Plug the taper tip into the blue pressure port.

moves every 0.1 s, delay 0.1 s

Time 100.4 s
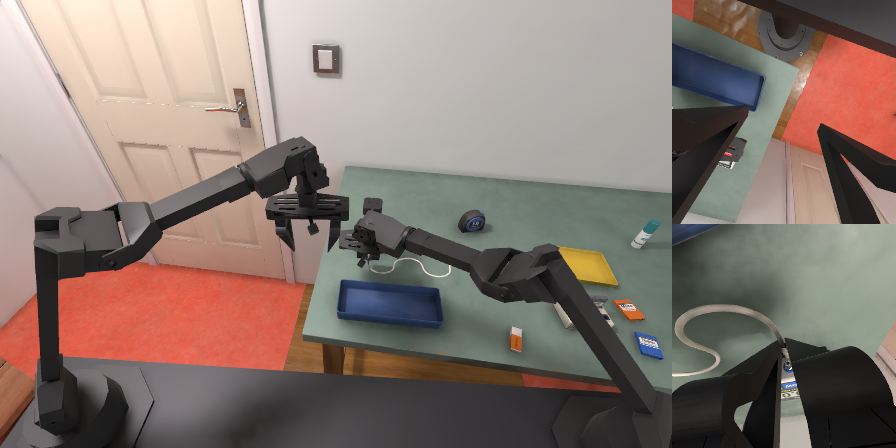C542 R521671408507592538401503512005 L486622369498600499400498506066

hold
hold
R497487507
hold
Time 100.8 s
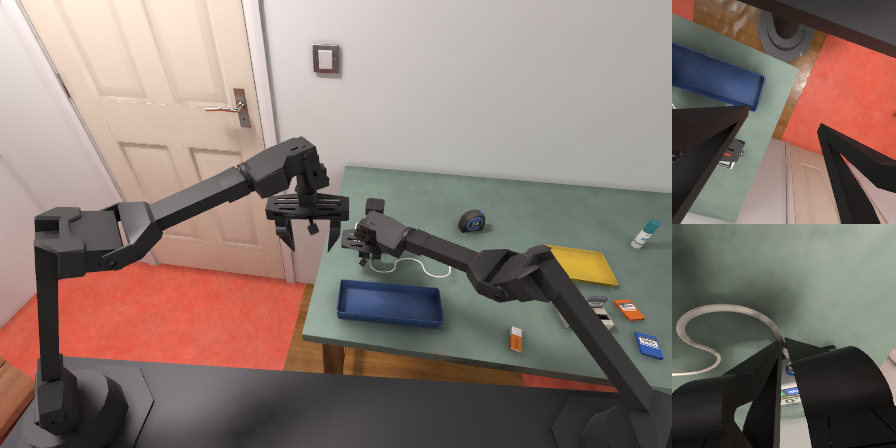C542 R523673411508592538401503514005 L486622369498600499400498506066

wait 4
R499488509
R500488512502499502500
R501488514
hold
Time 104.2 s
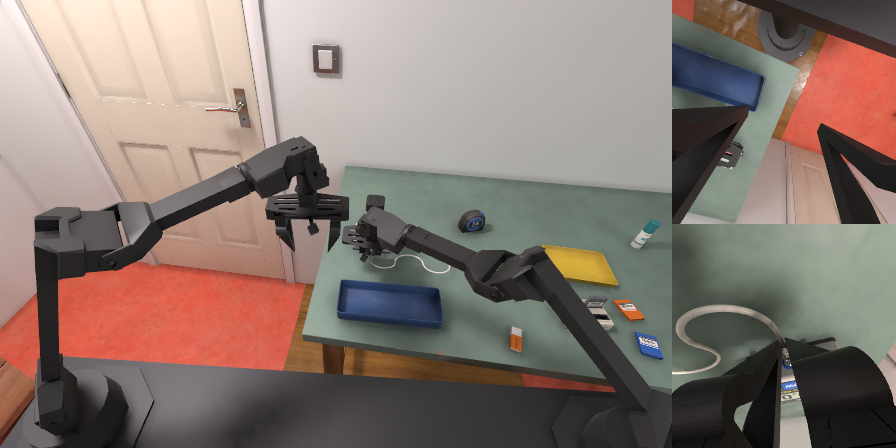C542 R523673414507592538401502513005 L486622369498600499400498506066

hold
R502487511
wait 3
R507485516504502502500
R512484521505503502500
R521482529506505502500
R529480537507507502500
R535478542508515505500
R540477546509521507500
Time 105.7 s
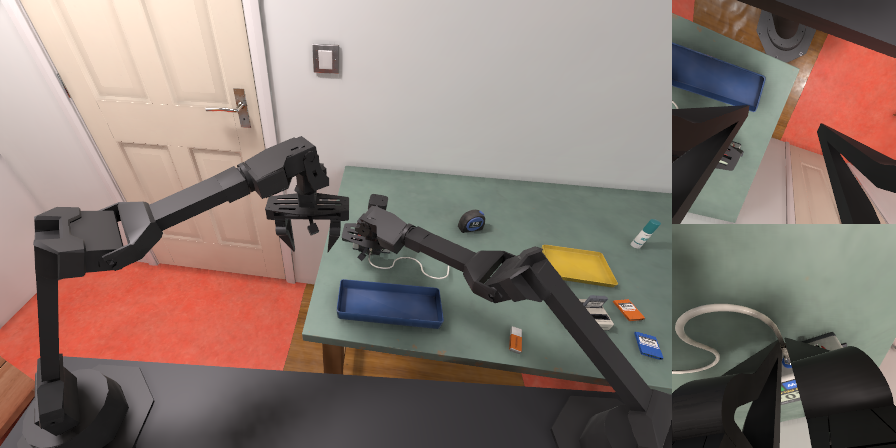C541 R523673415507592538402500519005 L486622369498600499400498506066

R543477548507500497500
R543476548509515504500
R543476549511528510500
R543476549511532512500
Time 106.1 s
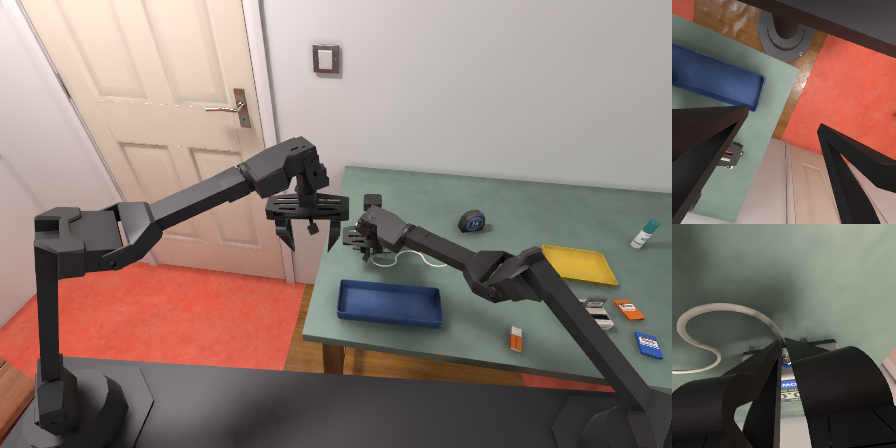C541 R523673416508592538400506507005 L486622369498600499400498506066

R544476549510519506500
R546476549508501498500
R547476550507488491500
R547475550506484490500
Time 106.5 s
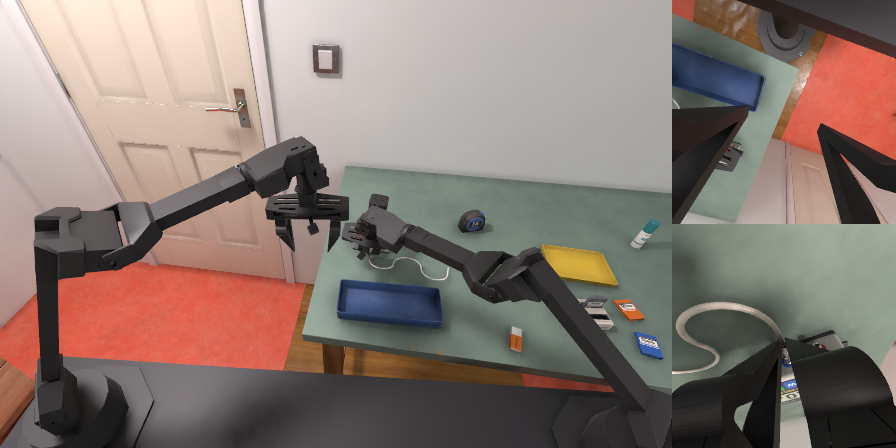C541 R523673416507592538402499521005 L486622369498600499400498506066

R547475550508498496500
R546475551510517505500
R546475551511532512500
R546475551512537514500
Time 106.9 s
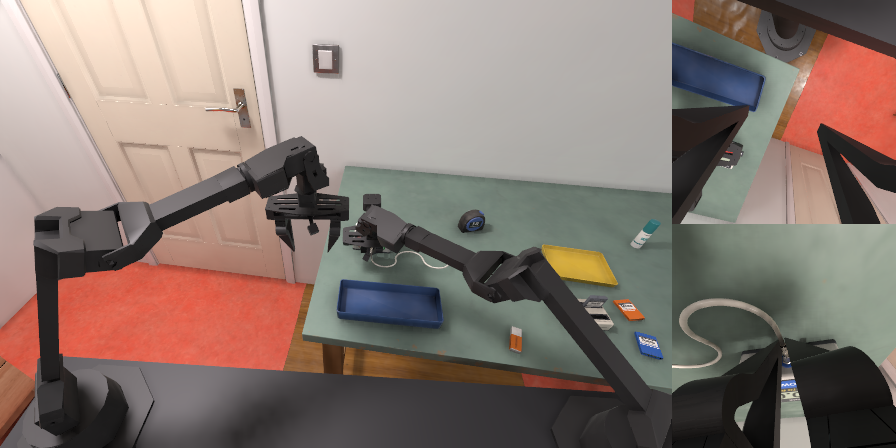C541 R523673416508592538400506506005 L486622369498600499400498506066

R547474551510521507500
R548474551508500497500
R548474551506484490500
R548474551506480488500
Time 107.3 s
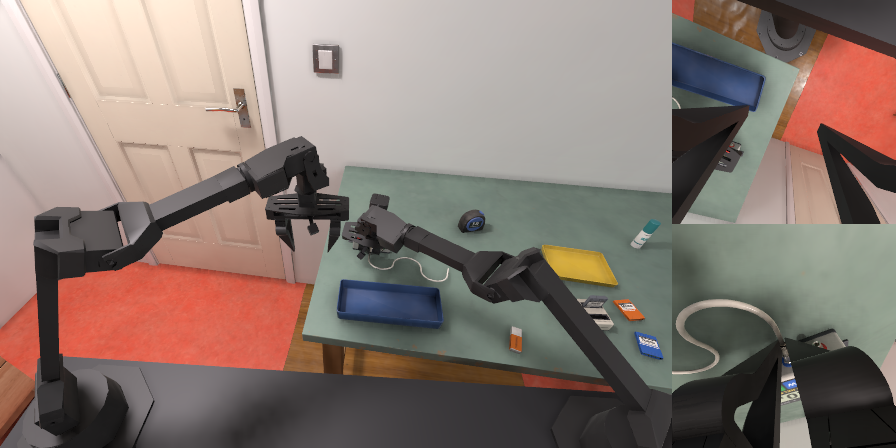C541 R523673416507592538402499522005 L486622369498600499400498506066

R547474551508498496500
R546474551510517505500
R546474551511523508500
hold
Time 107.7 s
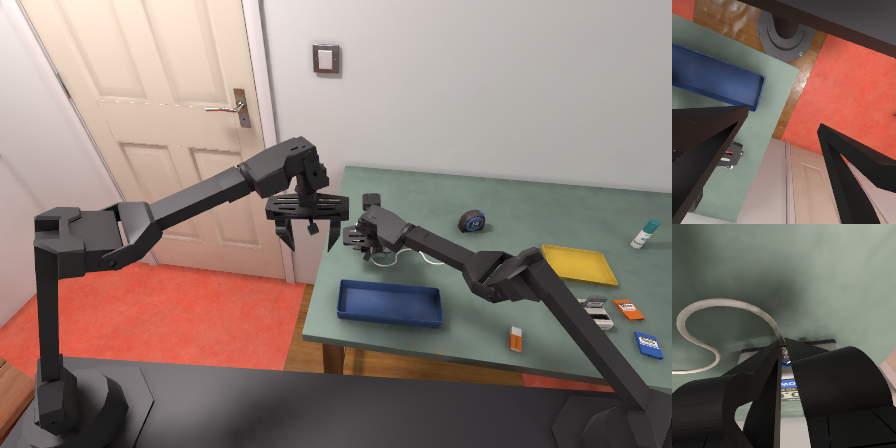C541 R524673416508592538400507504005 L486622369498600499400498506066

hold
R547474550509511502500
hold
hold
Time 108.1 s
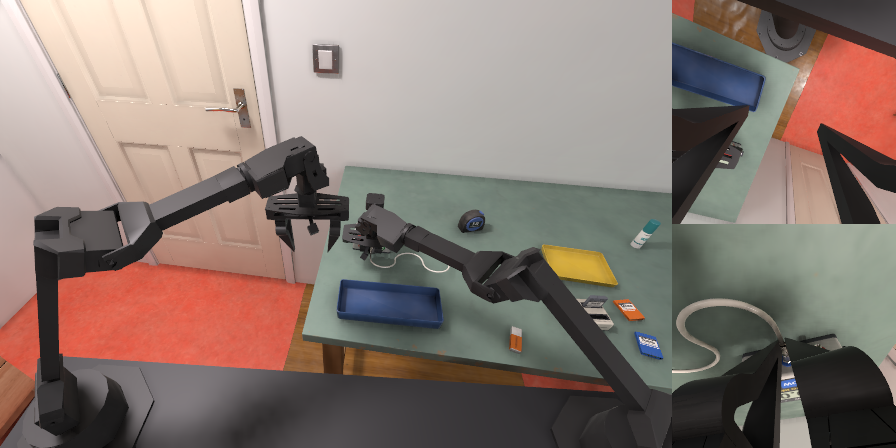C541 R523673416507592538401503512005 L486622369498600499400498506066

hold
hold
hold
R547473551510522507500
R547473552511530511500
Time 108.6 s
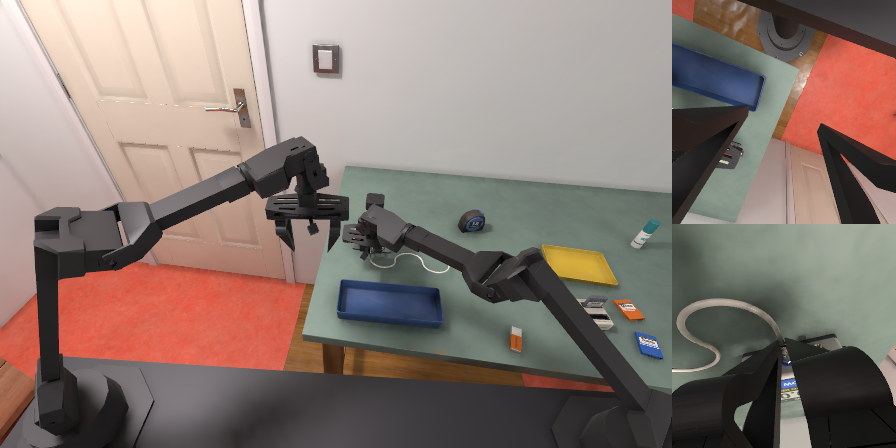C541 R523673416507592538401503512005 L486622369498600499400498506066

R548473552510519506500
R548473552509500497500
R548473552507485490500
R548473552507481488500
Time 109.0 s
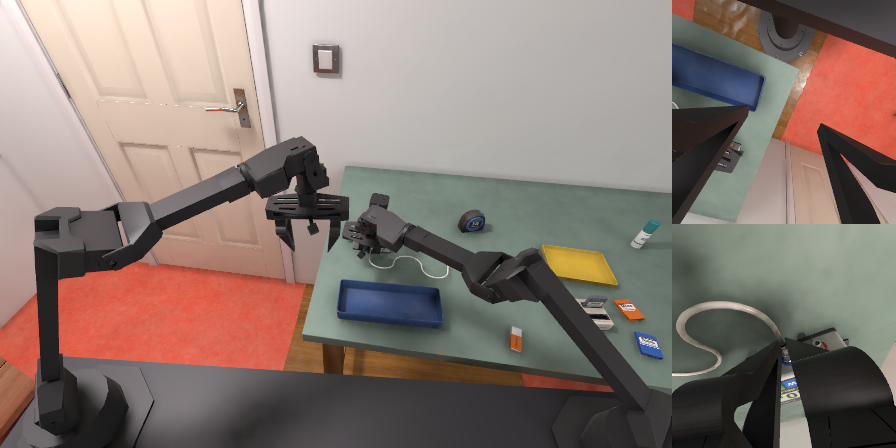C541 R523673417507592538402499522005 L486622369498600499400498506066

R548473552508497496500
R547472552510518506500
R546472552512534513500
R547472552512539515500
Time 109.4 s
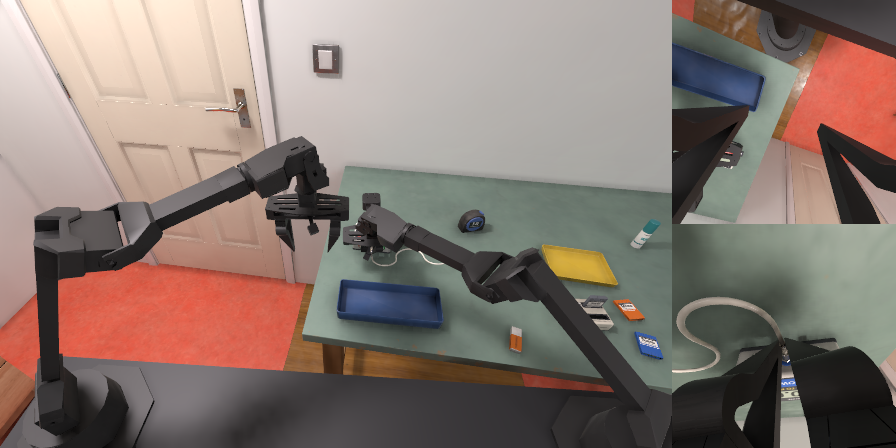C541 R524673417508592538400507504005 L486622369498600499400498506066

R547472552511522508500
R548473551509501498500
R548473551507485490500
R548473551507480488500
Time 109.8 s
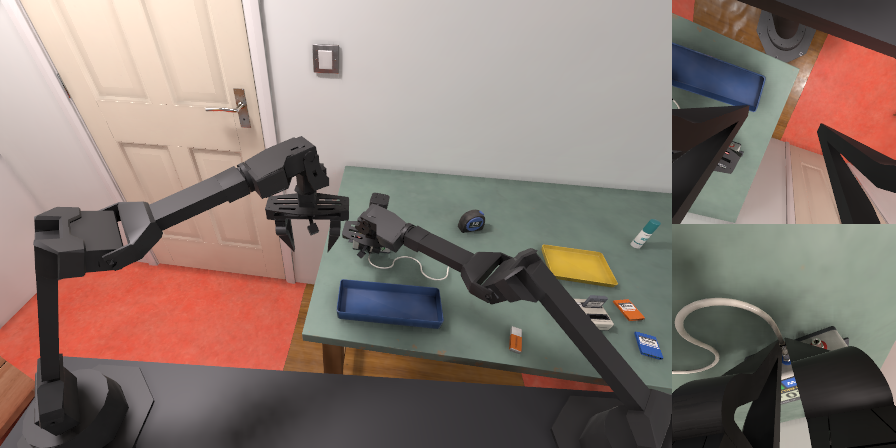C541 R523673417507592538402499522005 L486622369498600499400498506066

R548473550508497496500
R547473550510518506500
R547473550512534513500
R547473550512538515500
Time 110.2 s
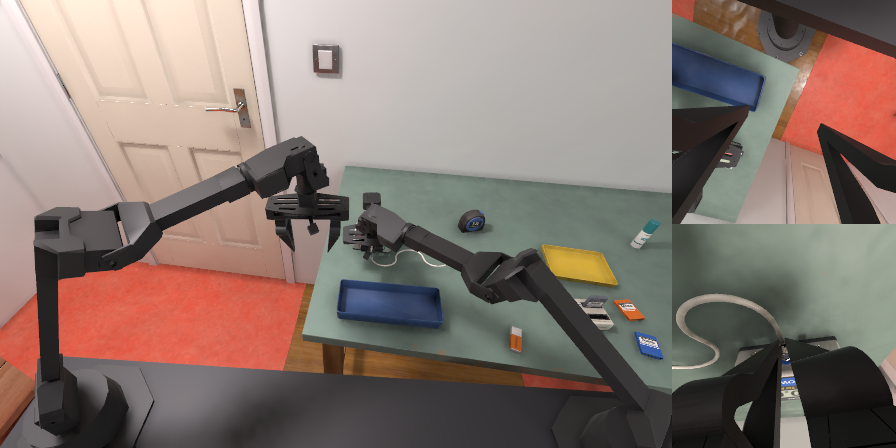C541 R524673417508592538400506505005 L486622369498600499400498506066

R547473549510521507500
R548473549508500497500
R548473549507485490500
R548473549506481488500
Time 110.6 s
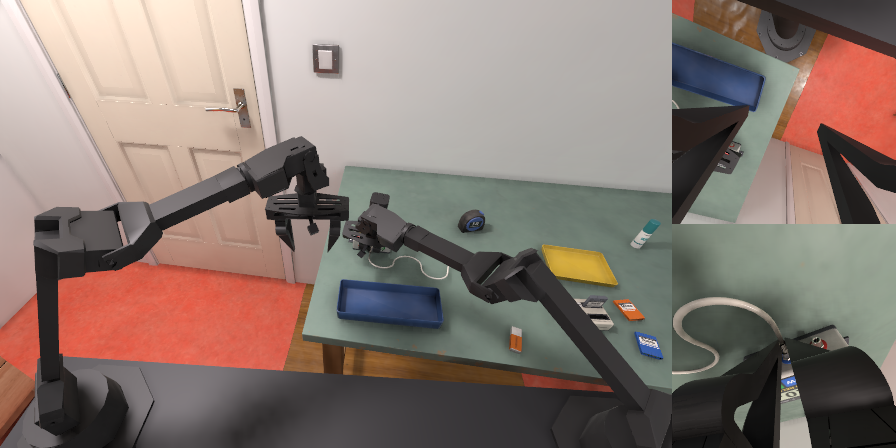C541 R523673417507592538402499522005 L486622369498600499400498506066

R548473549508497496500
R547473549510516504500
R547473549510522507500
R547473549510519506500
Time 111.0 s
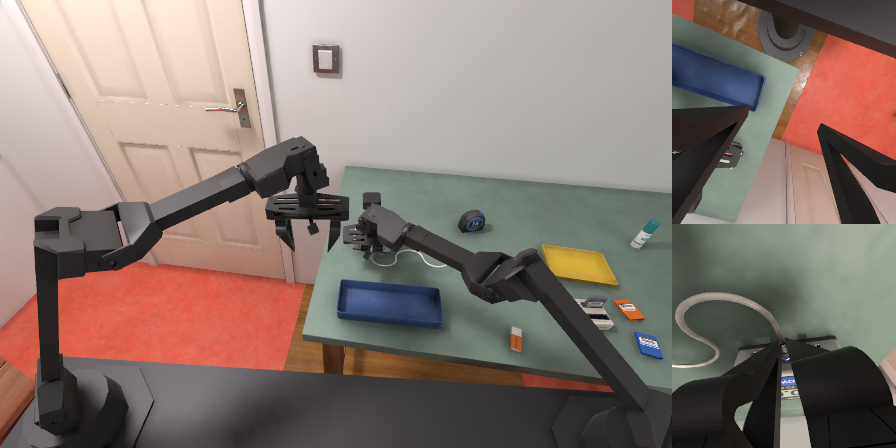C541 R524673418508592538400506504005 L486622369498600499400498506066

hold
hold
hold
hold
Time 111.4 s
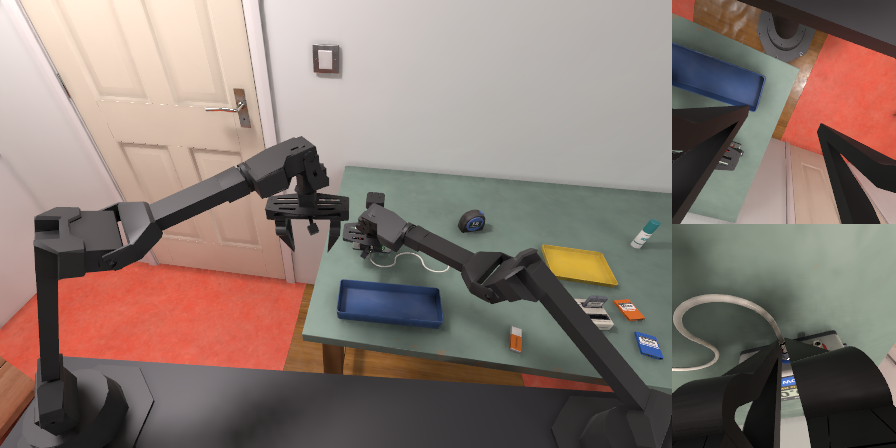C541 R524673418507592538401503512005 L486622369498600499400498506066

hold
R531473536508508503500
R516472525507505503500
R506474516506503504500
R498477508504501503500
R491479501503499503500
R485480494503498504500
R483481493502497504500
R482481492
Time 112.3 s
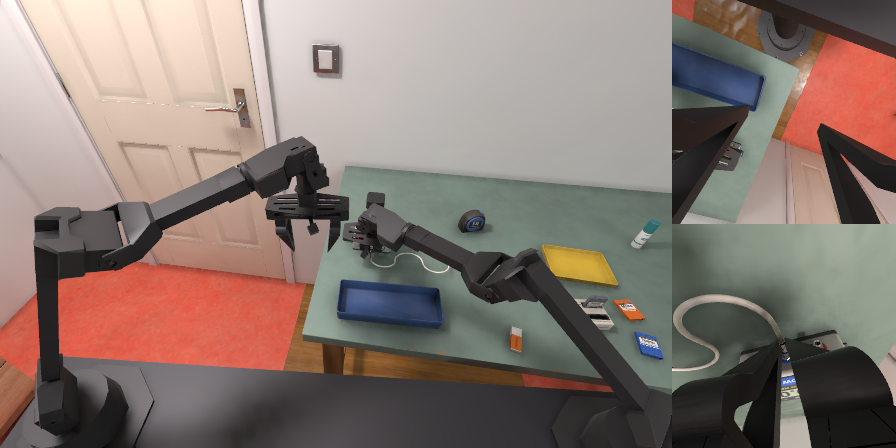C542 R524673417507592538401502513005 L486622369498600499400498506066

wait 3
R490480499503499503500
R497478505504500503517
R497478506
hold
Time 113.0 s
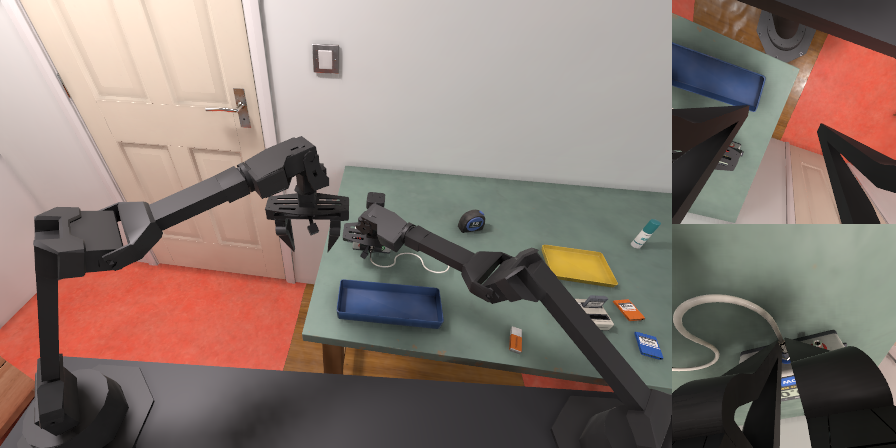C542 R523673417507592539401502513019 L486622369498600499400498506066

R496477505
R495476503
R494468500
R492458496504500504500
R491446490
R489438487
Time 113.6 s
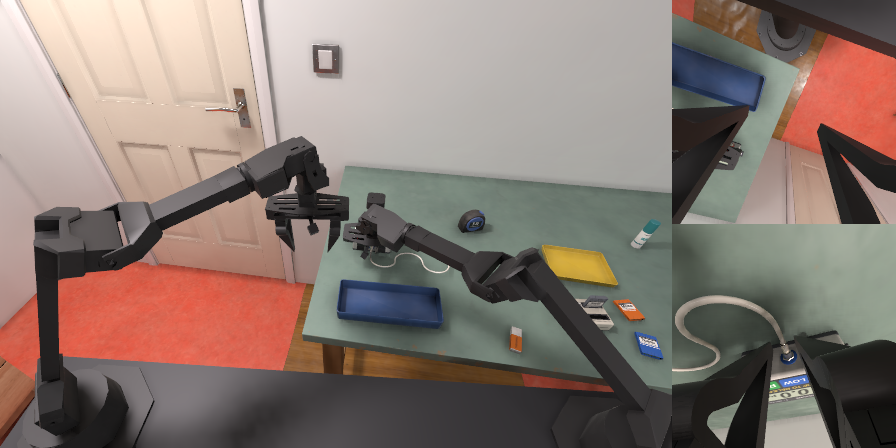C542 R524672417508592538401503513022 L486622369498600499400498506066

R489442487
R491450490
hold
hold
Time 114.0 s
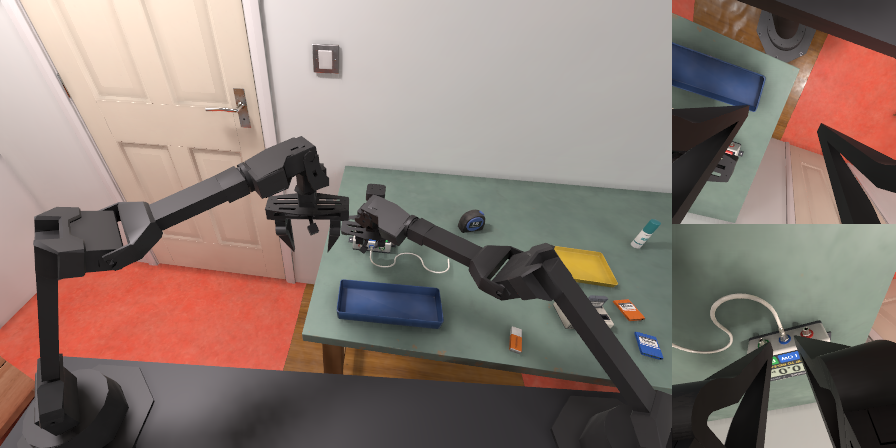C542 R522662413507592539401502513022 L486622369498600499400498506066

hold
R496473501
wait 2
R502466502
R509458501
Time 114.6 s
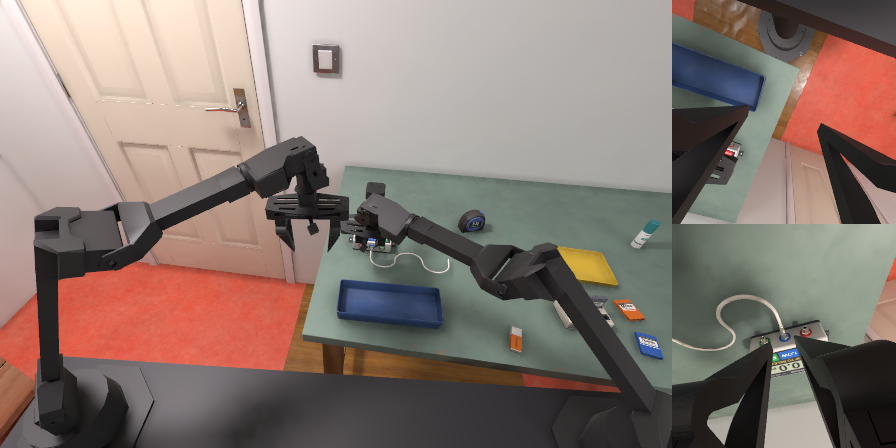C542 R522661412507592539401502513022 L486622369498600499400498506066

R517450499
R523446498
R523449499
R519455499504500503500
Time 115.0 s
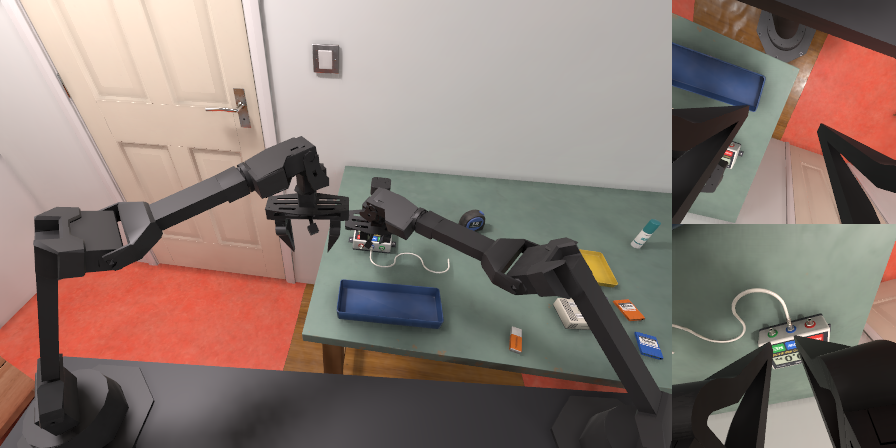C542 R526655410506592539401502513022 L486622369498600499400498506066

R511464500
hold
hold
hold
